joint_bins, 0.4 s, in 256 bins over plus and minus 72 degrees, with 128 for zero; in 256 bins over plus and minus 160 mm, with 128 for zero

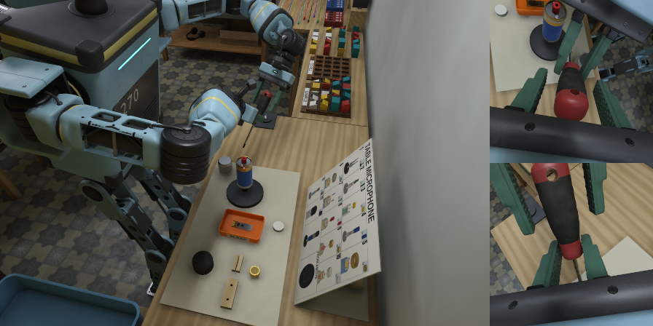R joints 97 8 -106 107 -142 45 -118, 400 160 233, 37 64 -67, 88 -48 2, 26. L joints 104 53 -104 98 -49 70 -75, 414 187 268, -30 -57 -76, -93 34 11, 60. Torso joints 502. Base. Camera 582 -687 889, -18 68 -71, 97 24 -2

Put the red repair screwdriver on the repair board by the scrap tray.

128 128 128 128 128 128 128 0 139 132 129 120 132 144 124 140 127 128 128 128
